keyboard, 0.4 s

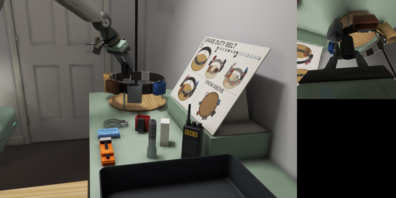R -93 206 1110, 40 82 41, -71 0 70, 52. Camera 434, 1 32 95, 100 -2 0

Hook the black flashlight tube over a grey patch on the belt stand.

> a11 r8 w103 e9 x10
